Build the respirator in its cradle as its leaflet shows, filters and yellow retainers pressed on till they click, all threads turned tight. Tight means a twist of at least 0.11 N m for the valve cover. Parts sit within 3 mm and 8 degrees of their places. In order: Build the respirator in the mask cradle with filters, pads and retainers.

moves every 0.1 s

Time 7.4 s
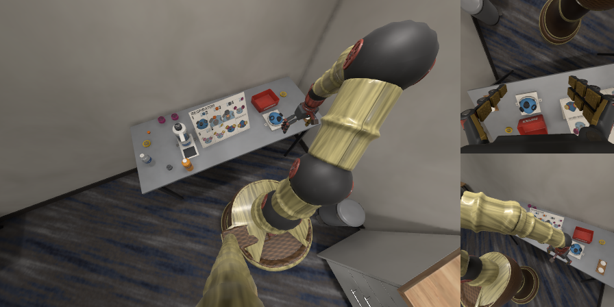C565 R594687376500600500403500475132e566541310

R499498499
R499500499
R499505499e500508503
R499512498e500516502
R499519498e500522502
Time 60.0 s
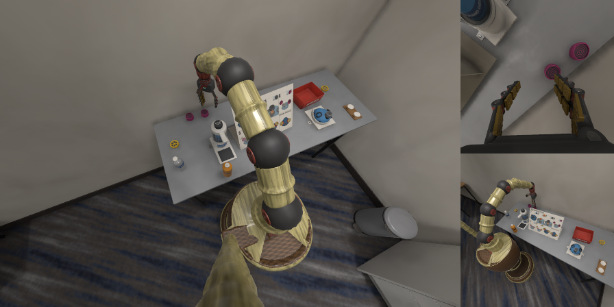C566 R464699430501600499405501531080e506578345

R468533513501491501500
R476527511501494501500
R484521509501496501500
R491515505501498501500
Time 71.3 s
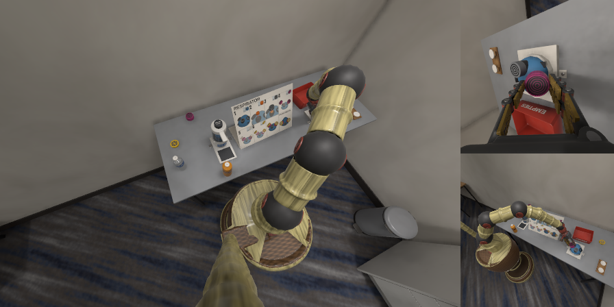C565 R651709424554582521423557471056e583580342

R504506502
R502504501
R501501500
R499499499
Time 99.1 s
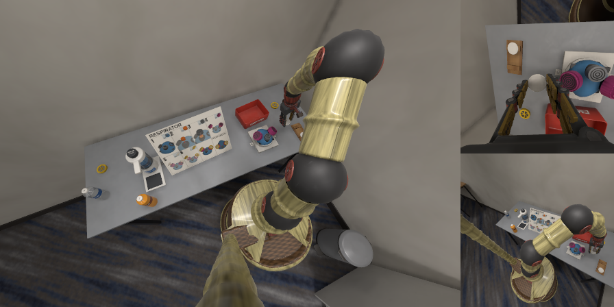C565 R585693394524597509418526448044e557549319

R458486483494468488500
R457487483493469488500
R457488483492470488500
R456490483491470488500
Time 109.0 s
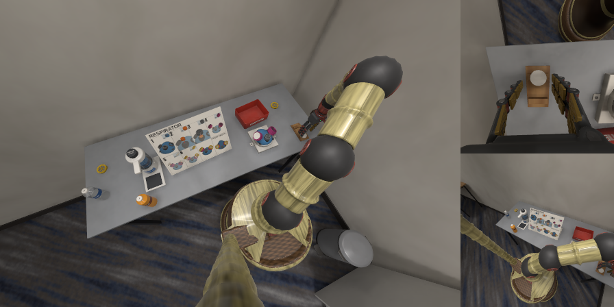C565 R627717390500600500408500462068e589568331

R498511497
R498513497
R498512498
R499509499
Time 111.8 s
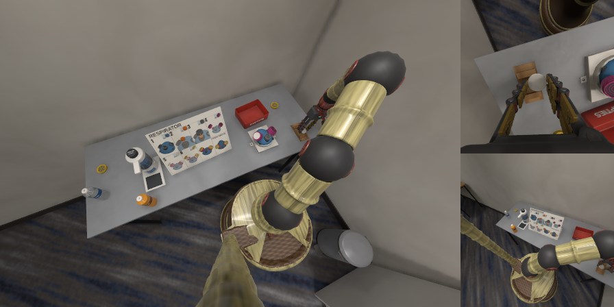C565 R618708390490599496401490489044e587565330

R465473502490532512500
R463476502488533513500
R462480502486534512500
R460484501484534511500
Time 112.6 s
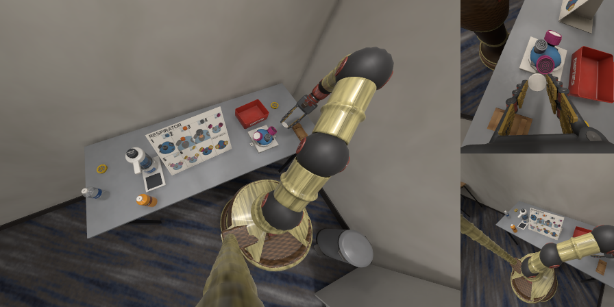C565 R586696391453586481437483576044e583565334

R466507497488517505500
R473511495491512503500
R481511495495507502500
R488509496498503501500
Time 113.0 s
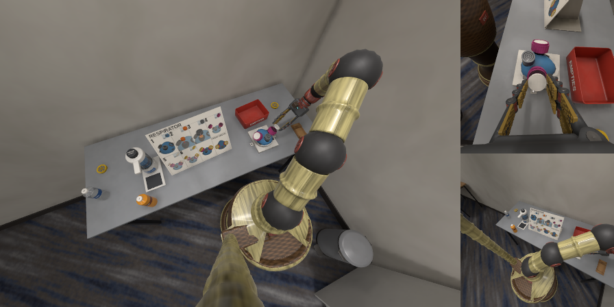C566 R576701390447582479450490586044e582569338

R493506496
R497503497
hold
R499499499
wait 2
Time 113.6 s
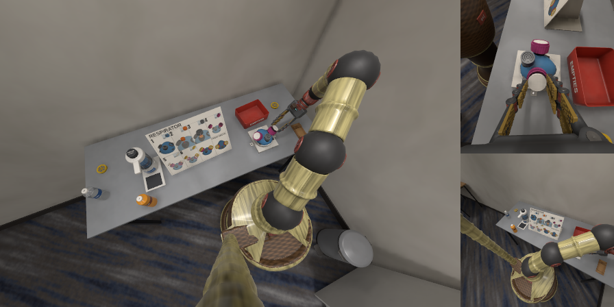C566 R575703389447582479450490586044e581570338

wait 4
R498500498
R496502498
R495503498
R496503498499499500500
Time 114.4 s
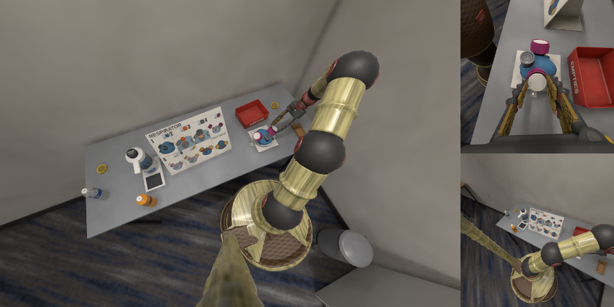C566 R574704389447582479450490586044e581570339

R496502497
R497501498
hold
hold
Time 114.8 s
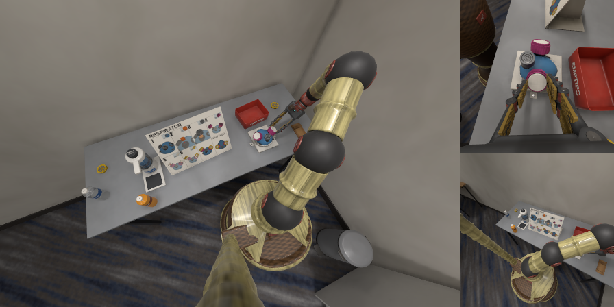C566 R573705389447582477450491586044e581571340

hold
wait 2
R499499498500501499512
hold
R499499498501500500500
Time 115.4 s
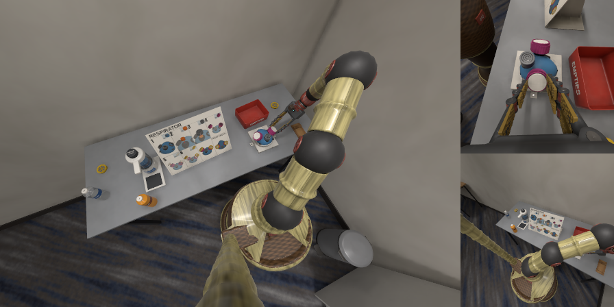C566 R573705389447582478450492586044e581571339

hold
R499499499
R499499499
hold
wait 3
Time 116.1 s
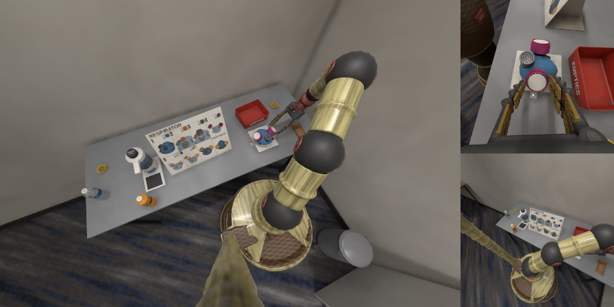C566 R573705389447582478450491586056e581571339

R501495500500500500525
R504491502
R508485506501499499500
R512481512502497498500
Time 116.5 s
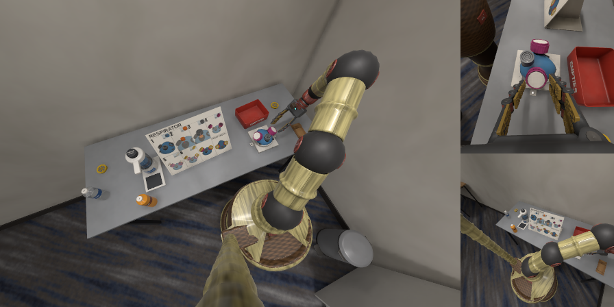C566 R576702391448582478449491586057e581570339

R514480524505495496500
R514482534507493495500
R512486545510490493500
R511492551512487490500
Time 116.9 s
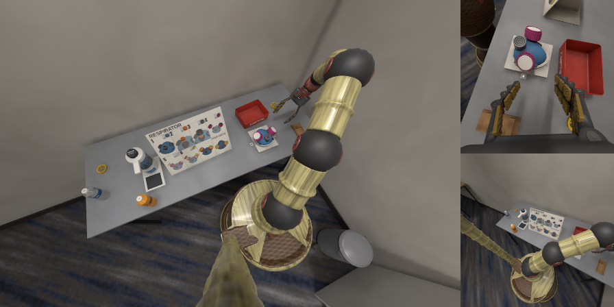C566 R581695407457589482438486577081e579570341

R509497555513484488500
R507501556513482487500
R505506556512482487500
R504510555512482487500
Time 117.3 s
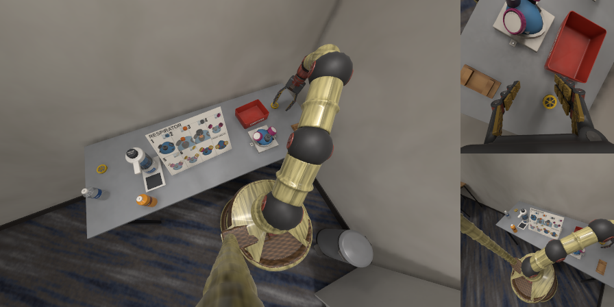C566 R585697431477597489418487556081e574577349

R504514553511482487500
R503517551510483487500
R502522543507487489500
R502525534505490491500
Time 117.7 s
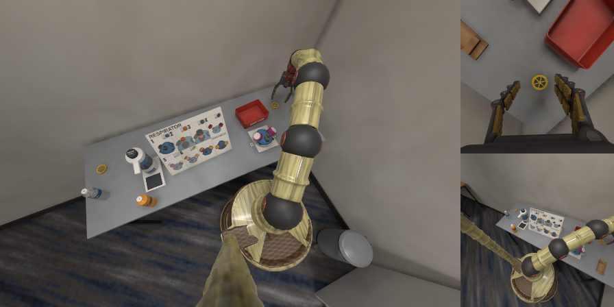C566 R586706451495600496407496536081e569591358

R501526523504493494500
R501523513503495496500
R500517504
R499511500502499499500
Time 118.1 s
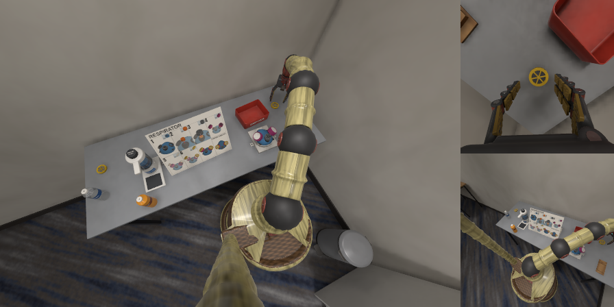C566 R586715456499600499405500530081e567602362

R499505499
R499502498
hold
hold
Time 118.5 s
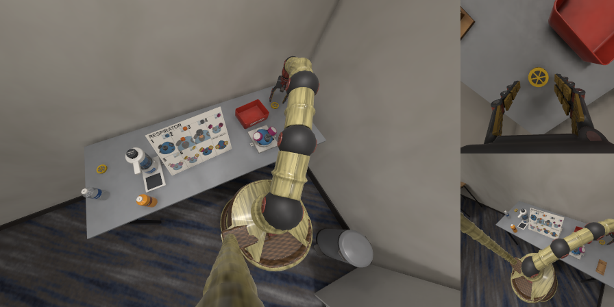C566 R586716456500600500405500530081e567602362

hold
R499504498
R498510499
R498517499
R497519500
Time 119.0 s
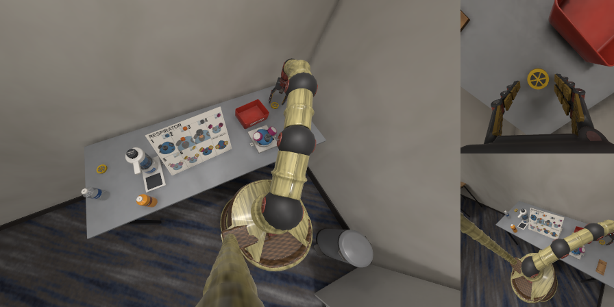C566 R586721457499600500405500530081e567605363

R498517499
R498512498
R500505498
R499502498
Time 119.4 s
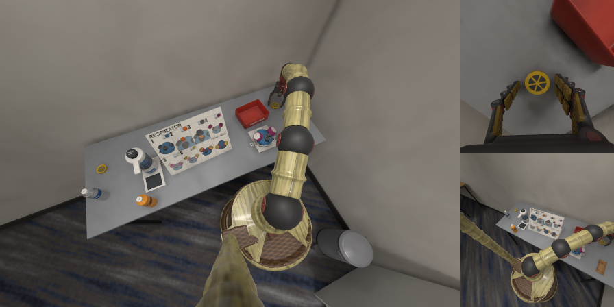C566 R586727456500600500405500530081e567609364

hold
hold
hold
R500498499500500499466
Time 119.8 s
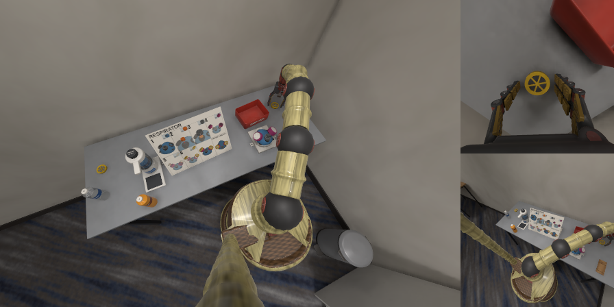C566 R586728457500600500405500530081e567610364

hold
R499498498
hold
hold
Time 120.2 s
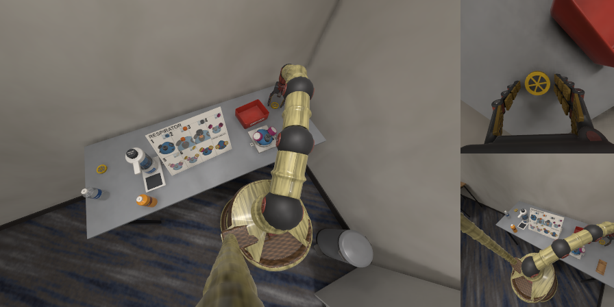C566 R586728457500600500405500530077e567610364

hold
hold
hold
hold
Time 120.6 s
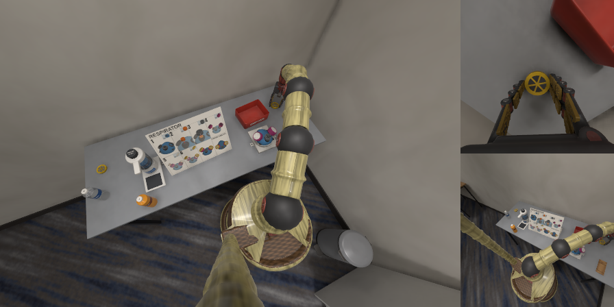C566 R586728457500600500405500530057e567610364

hold
hold
hold
R499497498
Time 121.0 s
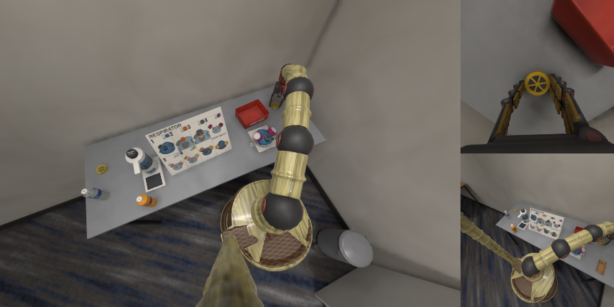C566 R586728457500600500405500530057e567610364

R499493498
R499488498
R500480495500499501500
R500473490499497503500
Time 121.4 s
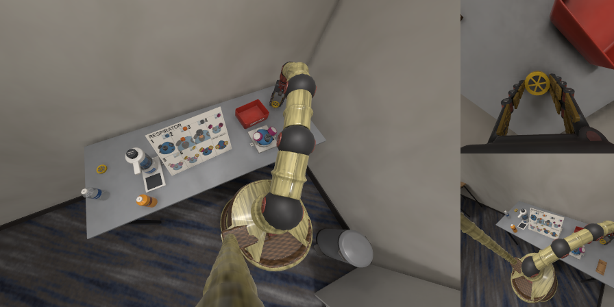C566 R586723455499600500404499529057e567606363

R500465482498495505500
R499462472497492507500
R499462461497488510500
R499465451496485513500
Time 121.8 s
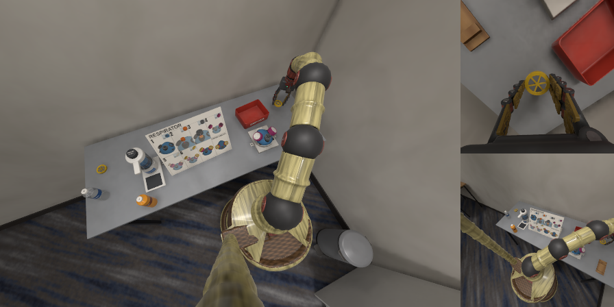C566 R586708443488599496402489516057e570591357

R499469447497483516500
R499473445497481517500
R497477443497481518500
R495481442498482518500
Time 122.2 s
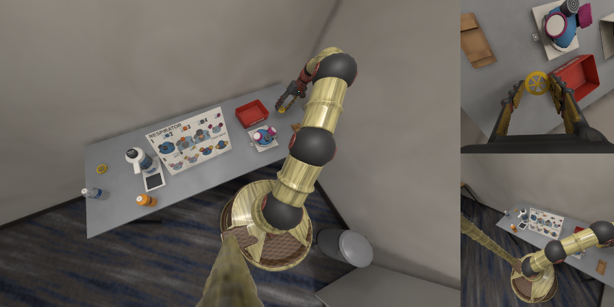C566 R585698421467594487406466491057e576577347

R493485441500483518500
R492489441500484517500
R489496446500487514500
R485504454500490511500
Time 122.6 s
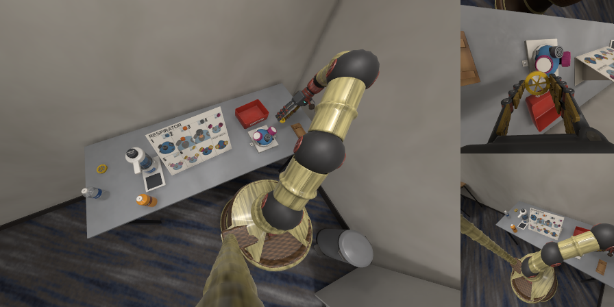C565 R581695398451585480420447473057e581570339

R484511467501494507500
R485514477500496505500
R489513486
R492510493500499501500
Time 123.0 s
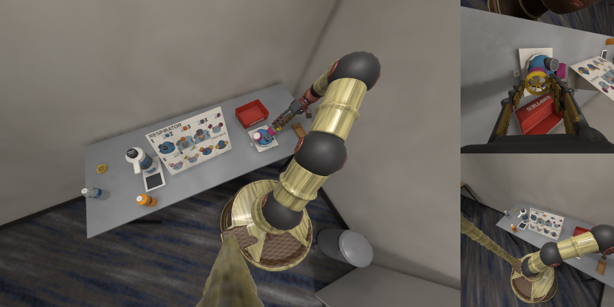C566 R576701390447582478425442469057e581570337

R496505497
R497501497
hold
hold
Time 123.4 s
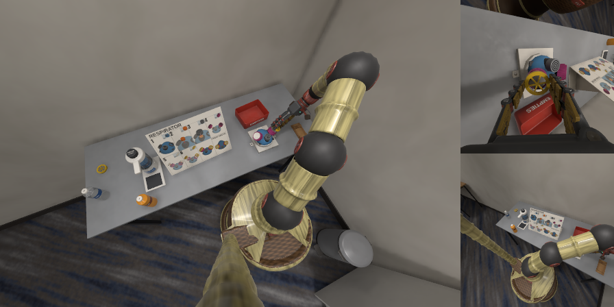C566 R575702390447582478425443468057e581570338

hold
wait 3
R498501499
R496504498
R495505498
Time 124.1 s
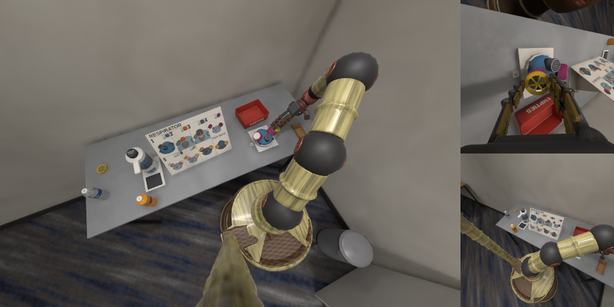C566 R575703390447582478425443468057e581571338

R495504498
R495503498
R496503498
R496503498
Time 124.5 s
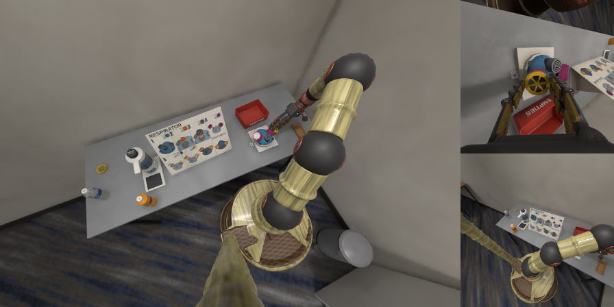C566 R573705389447582478425443468057e580572339

R496504497
R495506497
R494509496
R492511496
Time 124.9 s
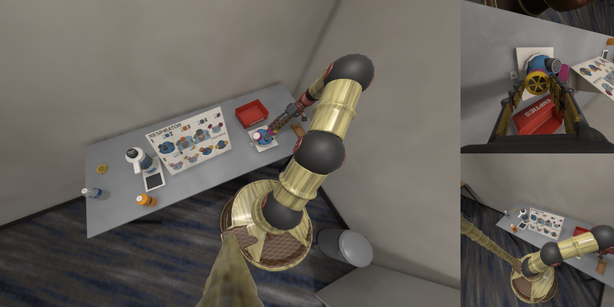C565 R572706390446581477425441468057e580573340

R491512495
R493510496
Re501503506
hold
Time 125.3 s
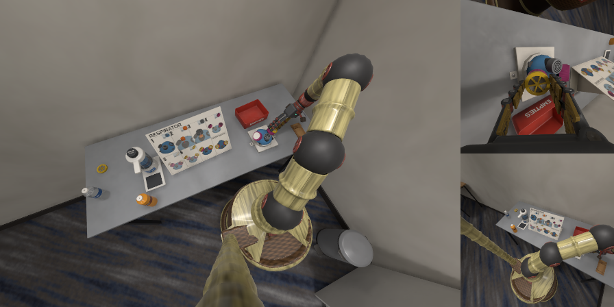C565 R571707390447582478425442468057e580572341

hold
R496507497
R497504497
R499502498
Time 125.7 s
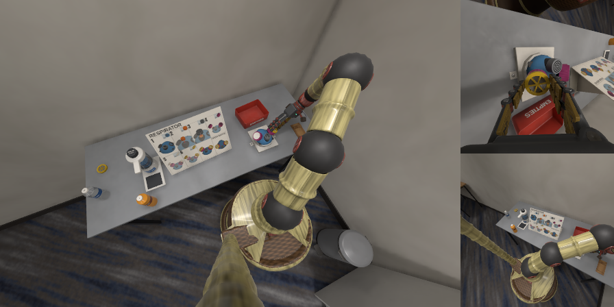C565 R572707390447582477425442468057e580572341

R500499499
R501498499
R502497499
hold
